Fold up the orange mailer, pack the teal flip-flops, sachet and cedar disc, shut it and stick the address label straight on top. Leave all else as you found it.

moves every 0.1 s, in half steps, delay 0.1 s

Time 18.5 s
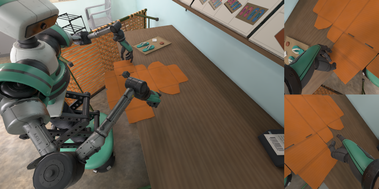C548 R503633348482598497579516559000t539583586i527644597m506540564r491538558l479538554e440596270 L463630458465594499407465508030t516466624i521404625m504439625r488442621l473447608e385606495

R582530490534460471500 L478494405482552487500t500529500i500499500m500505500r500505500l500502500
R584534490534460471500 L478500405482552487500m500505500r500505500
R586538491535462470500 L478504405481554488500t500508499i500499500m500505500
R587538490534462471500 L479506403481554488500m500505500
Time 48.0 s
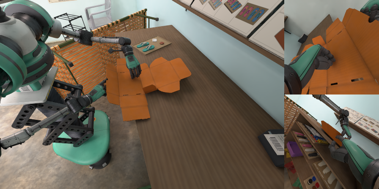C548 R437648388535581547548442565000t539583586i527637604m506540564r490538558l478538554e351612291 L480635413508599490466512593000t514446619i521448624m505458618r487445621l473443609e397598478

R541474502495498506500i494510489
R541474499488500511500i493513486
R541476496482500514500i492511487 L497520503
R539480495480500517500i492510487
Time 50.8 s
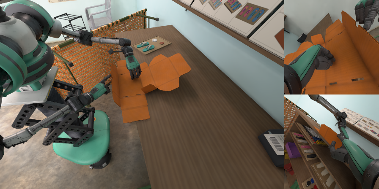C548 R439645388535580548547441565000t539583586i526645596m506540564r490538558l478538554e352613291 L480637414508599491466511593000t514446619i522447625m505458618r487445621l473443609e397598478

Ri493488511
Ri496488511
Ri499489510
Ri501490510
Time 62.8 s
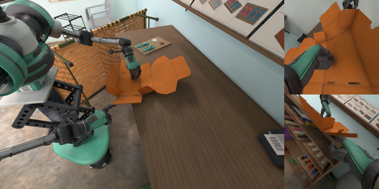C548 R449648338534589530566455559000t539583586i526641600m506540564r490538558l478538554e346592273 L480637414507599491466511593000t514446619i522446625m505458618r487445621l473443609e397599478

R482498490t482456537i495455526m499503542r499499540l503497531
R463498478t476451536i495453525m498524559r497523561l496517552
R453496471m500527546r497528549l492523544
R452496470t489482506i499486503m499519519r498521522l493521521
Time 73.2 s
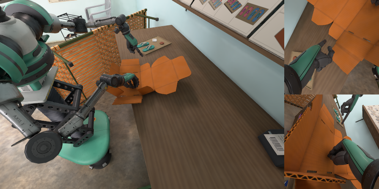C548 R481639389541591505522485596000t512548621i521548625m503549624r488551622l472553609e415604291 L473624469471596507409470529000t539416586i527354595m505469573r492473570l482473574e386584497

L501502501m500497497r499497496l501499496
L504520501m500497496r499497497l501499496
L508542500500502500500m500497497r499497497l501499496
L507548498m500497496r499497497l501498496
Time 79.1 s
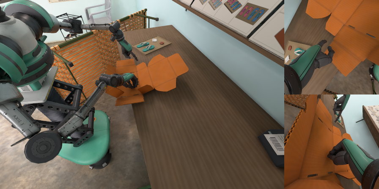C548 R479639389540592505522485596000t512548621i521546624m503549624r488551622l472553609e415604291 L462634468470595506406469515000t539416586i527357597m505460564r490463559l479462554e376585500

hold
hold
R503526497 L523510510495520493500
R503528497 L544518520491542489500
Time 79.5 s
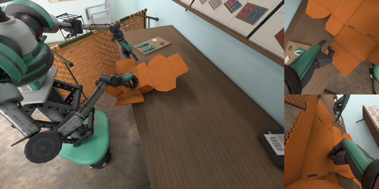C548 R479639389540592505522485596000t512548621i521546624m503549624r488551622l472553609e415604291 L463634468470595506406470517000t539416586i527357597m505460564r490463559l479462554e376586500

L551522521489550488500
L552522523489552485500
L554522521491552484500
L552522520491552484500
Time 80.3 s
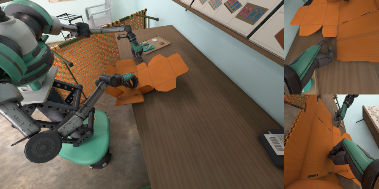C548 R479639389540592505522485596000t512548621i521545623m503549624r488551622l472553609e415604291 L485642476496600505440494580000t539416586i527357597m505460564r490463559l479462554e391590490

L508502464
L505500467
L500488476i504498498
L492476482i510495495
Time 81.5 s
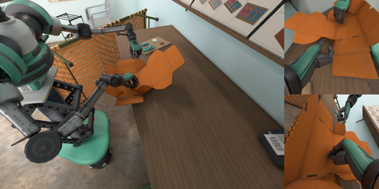C548 R480639389540591505522485596000t512548621i521545623m503550625r488551622l472553609e415604291 L480634462487598484449507585000t539416586i526354593m505460564r490463559l479462554e394590488

L502502464484508509500i492505506
L504500466493506505500i501505506e514498491
L507500466i512502503
L508502464504500498500i513497499
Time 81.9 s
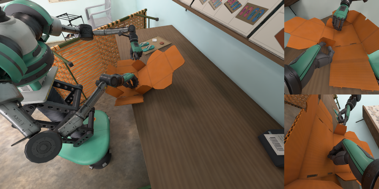C548 R480639389540591505522485596000t512548621i521545623m503550625r488551622l472553609e415604291 L480634455480595476453513587000t539416586i517363603m505460564r490463559l479462554e398591484

L509504466505500497500i513493493
L512508468505500497500i514490487
L514510472510500495500i510496494
L516510476514500494500i502496494
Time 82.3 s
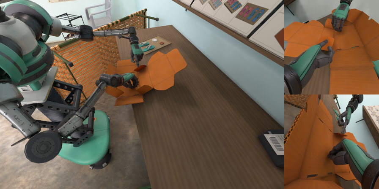C548 R480639389540591505522485596000t512548621i521545623m503550625r488551622l472553609e415604291 L481635448483596479453510588000t539416586i536356595m505460564r490463559l479462554e399592482

L517506481519498490500i490495493
L519504485526498489500i488494493
L516504491528500490500i488495493
L517506493525500490500i488496492
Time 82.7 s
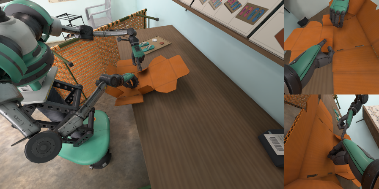C548 R480639389540591505522485596000t512548621i521545623m503550625r488551622l472553609e415604291 L485636444490599495453499588000t539416586i527352591m505460564r490463559l479462554e399592482

L515512495517500493500i490497493
L513514498504500498500i497497494
L501504501492500503500i507497496
L489492506482500508500i513499498
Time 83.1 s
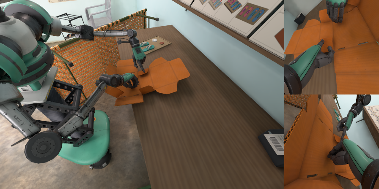C548 R480639389540591505522485596000t512548621i521545623m503550625r488551622l472553609e415604291 L487638444493600503453494588000t539416586i518350587m505460564r490463559l479462554e401591481

L482490514472500513500i513501501
L481496518465500515500i513504505
L484496524472500513500i509504504
L487492529484502509500i502502503
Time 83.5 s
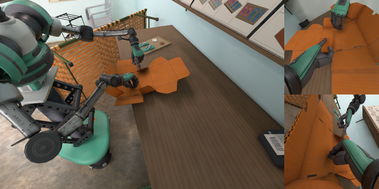C548 R480639389540591505522485596000t512548621i521545623m503550625r488551622l472553609e415604291 L482636446485597483453508588000t539416586i535353591m505460564r490463559l479462554e399592482

L491494534492502506500i493503504
L492498539493500505500i490503505
L495504547495500506500
L498510550495500506500
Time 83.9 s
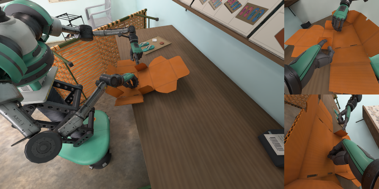C548 R480639389540591505522485596000t512548621i521545623m503550625r488551622l472553609e415604291 L480634454481595476453513587000t539416586i529356596m505460564r490463559l479462554e398592483

L500510533i499500500
hold
hold
hold
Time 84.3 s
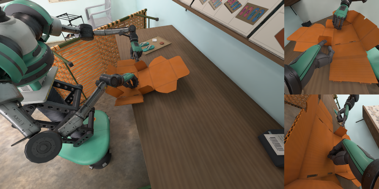C548 R480639389540591505522485596000t512548621i521545623m503550625r488551622l472553609e415604291 L479635459479594474453514587000t539416586i527357597m505460564r490463559l479462554e399590483

hold
hold
L465502512508504500500e463502532
L427502521517510499500e427504558
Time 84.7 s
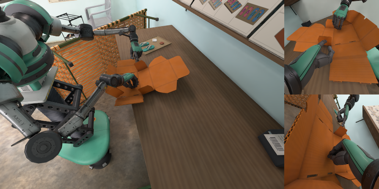C548 R480639389540591505522485596000t512548621i521545623m503550625r488551622l472553609e415604291 L478635459479595475453513587000t539416586i527356597m505460564r490463559l479462554e399590483

L409502526523514502500
L411502527524516503500
L412502529524516503500
L411502530524512500500
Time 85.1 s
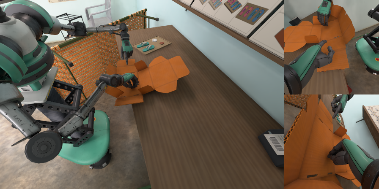C548 R480639389540591505522485596000t512548621i521545623m503550625r488551622l472553609e415604291 L459636466478597494463497593000t539416586i527356597m505460564r490463559l479462554e383590495

L409506529524504494500
L408512522522494490500
L410520505519482482500
L417524482511474475500
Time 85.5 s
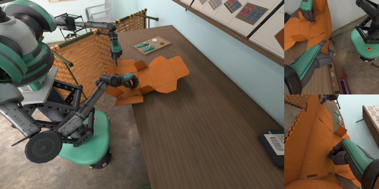C548 R480639389540591505522485596000t512548621i521545623m503550625r488551622l472553609e415604291 L439637472484598512461483591000t539416586i527356597m505460564r490463559l479462554e363581505

L436518451499478480500
L464508435488484489500
L498496460488490495500
L519484493
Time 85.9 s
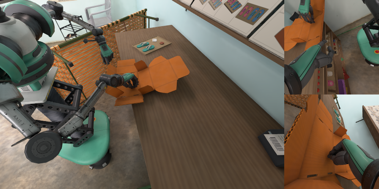C548 R480639389540591505522485596000t512548621i521545623m503550625r488551622l472553609e415604291 L427640461495599509447490584000t539416586i527356597m505460564r490463559l479462554e348562510

L530480508497504500500
L534480507499508501500
L534478501500510500500i499500500
L537478495500510500500e524536494
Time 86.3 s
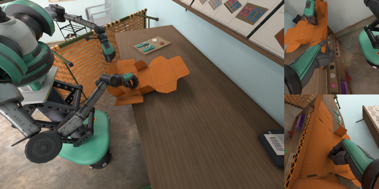C548 R480639389540591505522485596000t512548621i521545623m503550625r488551622l472553609e415604291 L433636462496600508449491586000t539416586i527357597m505460564r490463559l479462554e350566510

L536478490500510500500i498500499
L537478482500510500500i498499498
L536480478501510501500i498497496
L536484475501510501500i499495494
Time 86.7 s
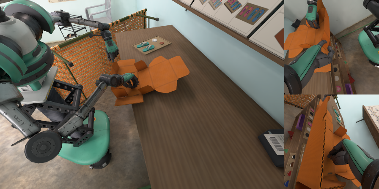C548 R480639389540591505522485596000t512548621i521545623m503550625r488551622l472553609e415604291 L440631459497600508456491589000t539416586i526359599m505460564r490463559l479462554e356574508

L534488471500510500500
L529492467497510500500i499496496
L526496465499510501500i500498498
L522498463500512500500i501499500
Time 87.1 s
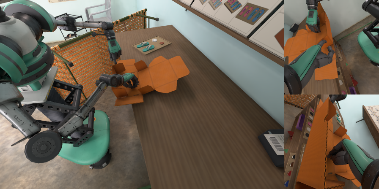C548 R480639389540591505522485596000t512548621i521545623m503550625r488551622l472553609e415604291 L446628454497600508464491593000t539416586i526357597m505460564r490463559l479462554e365582505

L518504462500512500500i501498499
L511508464500510500500i503498498
L505510467500512500500i503498497
L503512470500514500500i503496494
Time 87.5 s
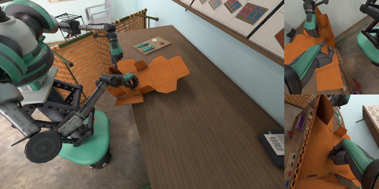C548 R480639389540591505522485596000t512548621i521545623m503550625r488551622l472553609e415604291 L449629446498600509472491595000t539416586i527356597m505460564r490463559l479462554e372587501

L501514474500516500500i502496494
L502516477500520500500i500495493
L500516482500520500500i499495493
L499514486500518500500i498495493
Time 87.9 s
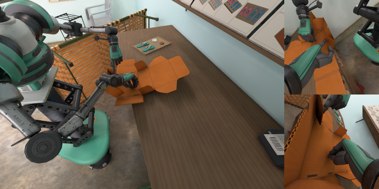C548 R480639389540591505522485596000t512548621i521545623m503550625r488551622l472553609e415604291 L449632441499600509485491598000t539416586i528354593m505460564r490463559l479462554e375590498

L492514490500512500500i498496493
L490512493
L500500503501494501500i502499497
L513486512501488501500i505498497
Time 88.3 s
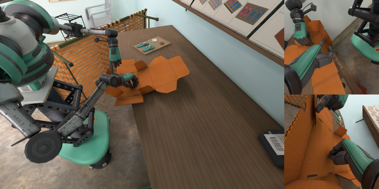C548 R480639389540591505522485596000t512548621i521545623m503550625r488551622l472553609e415604291 L447634439500600509491491599000t539416586i525351589m505460564r490463559l479462554e376591497

L517480520500482500500i507499497
L508482526499476501500i506500499
L504486531499478501500i503502502
L502488534500482500500i499501501
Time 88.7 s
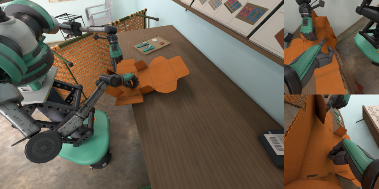C548 R480639389540591505522485596000t512548621i521545623m503550625r488551622l472553609e415604291 L449630443498600509476491597000t539416586i532352590m505460564r490463559l479462554e374589499

L499492537500484500500i496500500
L494496540500486500500i496500500
L485502546501488501500
L478506548501490501500
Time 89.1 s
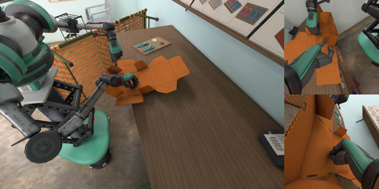C548 R480639389540591505522485596000t512548621i521545623m503550625r488551622l472553609e415604291 L447628452497600508465491593000t539416586i527355595m505460564r490463559l479462554e368585503

L486504530500494500500i500498498
hold
Li500499499
Li500502502
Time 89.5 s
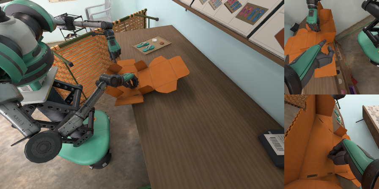C548 R480639389540591505522485596000t512548621i521545623m503550625r488551622l472553609e415604291 L444629457497600508462491592000t539416586i527354594m505460564r490463559l479462554e362581505

hold
L499506501499498499500
L477534501492488490500
L455566500485478484500
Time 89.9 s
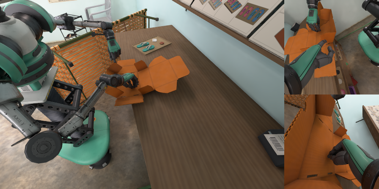C548 R480639389540591505522485596000t512548621i521545623m503550625r488551622l472553609e415604291 L444630457499600507460493591000t539416586i527356596m505460564r490463559l479462554e362580506

L443580495479472478500
L447576490477470474500
L463560491482472478500
L478542494486476485500
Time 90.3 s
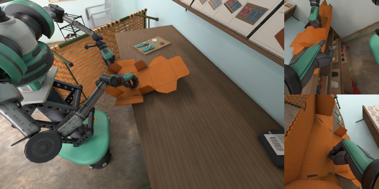C548 R480639389540591505522485596000t512549621i521545623m503550625r488551622l472553609e415604291 L433646455514599494443514581000t539416586i527356596m505460564r490463559l479462554e348566509

L485532492487480488500
L485530492488482489500
L491524495491486489500
L496518499494488492500
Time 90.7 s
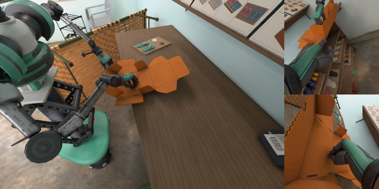C548 R480639389540591505522485596000t512549621i521545623m503550625r488551622l472553609e415604291 L430652453525596487434526570000t539416586i527356596m505460564r490463559l479462554e346562510

L496516502494488495500e480518495
L496514502494488495500
L496514502496490496500
L496514502496490496500
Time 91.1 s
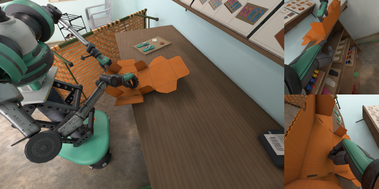C548 R480639389540591505522485596000t512549621i521545623m503550625r488551622l472553609e415604291 L429655452531594485429533563000t539416586i527356596m505460564r490463559l479462554e341566508

L499512499495490493500
L497516497492484490500
L496526496484474485500
L491536495478464480500e385620383
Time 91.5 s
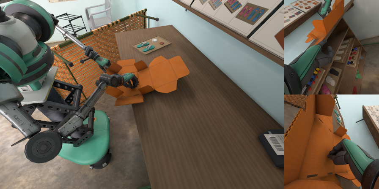C548 R480639389540591505522485596000t512549621i521545623m503550625r488551622l472553609e415604291 L428658452538591483426541553000t539416586i527356596m505460564r490463559l479462554e332575504

L491538495478460477500e388622346
L503530497482466481500e430596359
L533516500491482489500e491560430
L560502505e535536494
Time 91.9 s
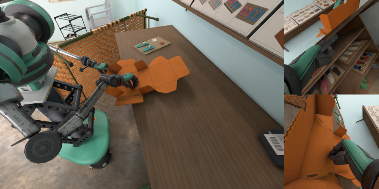C548 R480639389540591505522485596000t512549621i521545623m503550625r488551622l472553609e415604291 L428664452555582482423558526000t539416586i527356596m505460564r490463559l479462554e311598477

L570496509e551524521
L558490507e544514523
L531484504e522500520
L510480504499500501500e507484525
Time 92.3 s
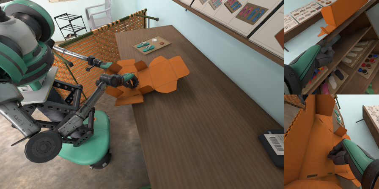C548 R480639389540591505522485596000t512549621i521545623m503550625r488551622l472553609e415604291 L441663453556581483423558526000t539416586i527356596m505460564r490463559l479462554e320604478

L502472504500500506500i499500501
L502466504503502511500
L507462504504504514500
L514458502504508514500i499497496
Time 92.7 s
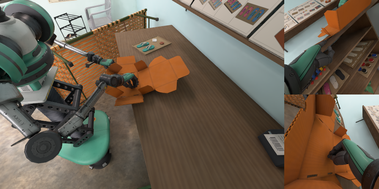C548 R480639389540591505522485596000t512549621i521545623m503550625r488551622l472553609e415604291 L441656454551584483420554527000t539416586i527357598m505460564r490463559l479462554e323597488

L520458502505514512500i500495493
L524462500505520510500
L530464497503522508500i501496493
L534468498502526507500i502497495
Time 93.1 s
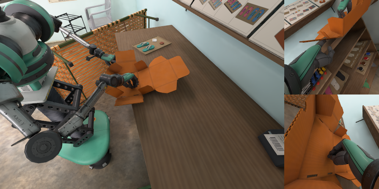C548 R480639389540591505522485596000t512549621i521545623m503550625r488551622l472553609e415604291 L444648454542589481420546538000t539416586i526355594m505460564r490463559l479462554e337580504

L539474505502536504500i503500498e550478516
L543478509503544503500i504502503e537516501
L547482507502550504500i503504506e543546491
L555480504502556504500i503505507
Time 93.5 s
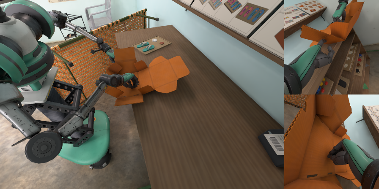C548 R480639389540591505522485596000t512549621i521545623m503550625r488551622l472553609e415604291 L451643455532591473432542560000t539416586i528356595m505460564r490463559l479462554e348574508

L555484496502556504500i500505506
L548488489501550501500i498501502
L533492481500534500500i496496496
L517494478500516500500i495491489
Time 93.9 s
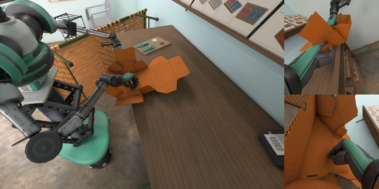C548 R480639389540591505522485596000t512549621i521544623m503550625r488551622l472553609e415604291 L461640454519591464459541581000t539416586i528362603m505460564r490463559l479462554e363588502

L502498491501498501500i495495494
L489506512501486501500i498495494
L471514520499464499500i502495494
L448520513497440497500i507496494
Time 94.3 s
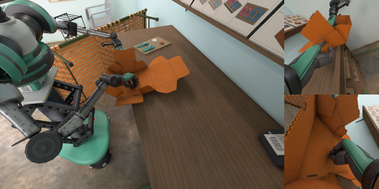C548 R480639389540591505522485596000t512549621i521545623m503550625r488551622l472553609e415604291 L460640454520592465455540580000t539416586i522357598m505460564r490463559l479462554e365588502

L439520502497434497500i511496494
L447520493497442497500i512497494
L459524492498450496500
L464530495498460496500i502496493
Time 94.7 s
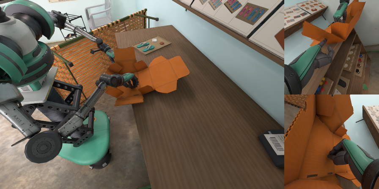C548 R480639389540591505522485596000t512549621i521545623m503550625r488551622l472553609e415604291 L449644454536590475426543551000t539416586i534353592m505460564r490463559l479462554e347575507

L466536499498468496500i493495493
L460530502498478496500i488495493
L445518504i490499498
L435508506i498503504
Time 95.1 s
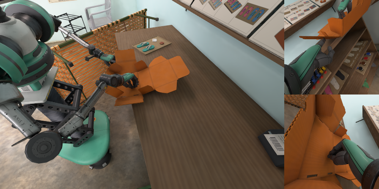C548 R480639389540591505522485596000t512549621i521545623m503550625r488551622l472553609e415604291 L441649454543588482419547534000t539416586i526350588m505460564r490463559l479462554e336579504

L431500508i502504505
L433494512i503501502
L436490518500500503500
L453492517
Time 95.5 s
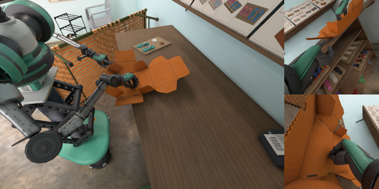C548 R480639389540591505522485596000t512549621i521545623m503550625r488551622l472553609e415604291 L426649456544588482419547534000t539416586i526355596m505460564r490463559l479462554e316580494

L479498508i501500500
hold
hold
hold
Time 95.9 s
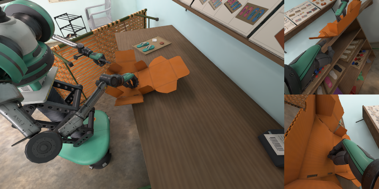C548 R480639389540591505522485596000t512549621i521545623m503550625r488551622l472553609e415604291 L421648458543589482418546534000t539416586i527355595m505460564r490463559l479462554e308578488

L509466484501524501500t495537531i496539527m500496535r499498534l501502526e527468535
L515432465499546504500t481560538i494566531m499466561r497462562l497479551e545458551
L524416455489550506500t477558530m499463552l492457549e540488536
L533414454481542507500t482536511i498533504m499474522l493462526e541524520
